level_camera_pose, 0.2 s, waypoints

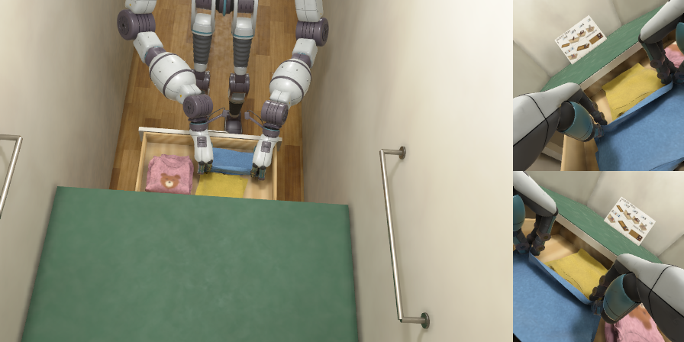R -14 1645 846, 2 99 -17, 9 -17 -98, 0, tips 21 41 153, 33 56 153, 6 57 153. L 186 1646 842, -2 99 -17, 13 17 98, 0, tips 19 -52 154, 35 -65 156, 5 -65 155. Base. Camera 2385, 10 88 46, 99 -11 0
R496911462502599483509483402000t500500500i500500500m500500500 L546912460498599483513517598000t500500500i500500500m500500500 B500500500

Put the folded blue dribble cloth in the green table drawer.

R496912461502598482509482402000t503523492i495489495m501495497 L547912460498598483513518598000t505471488i495519492m501511495
